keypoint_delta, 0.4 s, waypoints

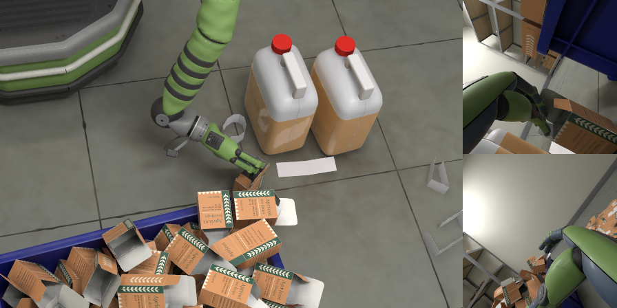R -491 1484 729, 95 -9 -31, -32 -20 -93, 118, tips 15 -28 141, 23 110 144, 6 110 144. L 221 1641 919, 75 66 6, -52 53 67, 12, tips 15 -27 146, 23 -55 143, 7 -55 143. Camera 1765, 9 86 50, 99 -10 0

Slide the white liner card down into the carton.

R500500500 L474435509498503504502498498t500500500i500500500m500500500
